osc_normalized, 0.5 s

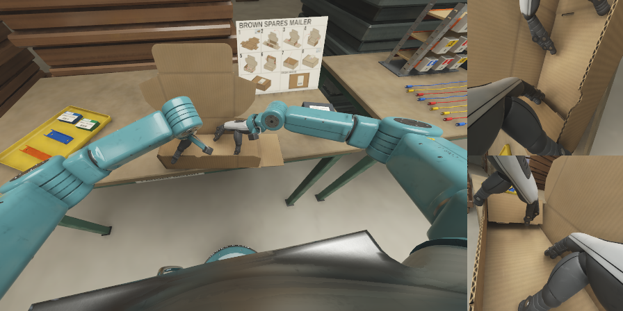R 517 -52 837, -19 37 -91, 81 59 8, 94, tips 18 -4 124, 21 102 125, 5 107 125. L 500 109 877, -9 53 -85, -92 29 27, 96, tips 16 10 123, 21 -106 124, 5 -103 126. Base. Head -10 56. Camera 151 -14 1311, 55 -10 -83, -18 -98 0

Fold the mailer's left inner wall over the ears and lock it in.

[0.000, 0.000, 0.000, 0.000, 0.000, 0.000, -0.89, 0.000, 0.000, 0.000, 0.000, 0.000, 0.000, -0.004, -0.008, 0.002, 0.000, 0.000, 0.000, 0.000, 0.000, 0.000, -1.00, 0.000, 0.000, 0.000, 0.000, 0.000, 0.000, -0.015, -0.067, -0.016, 0.000, 0.000, 0.000, 0.000, 0.000]
